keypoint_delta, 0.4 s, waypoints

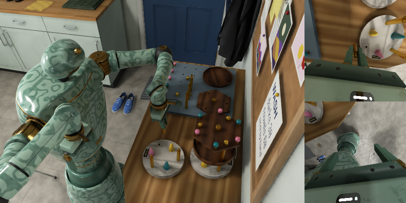R -291 771 502, 0 100 0, -41 0 -91, 110. L 10 901 737, 13 99 -4, -38 1 -92, 14. Base. Camera 1016, -4 71 70, 100 5 0

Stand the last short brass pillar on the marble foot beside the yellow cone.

R500500500500500501500500501 L477506453503499508494500482 B500500500
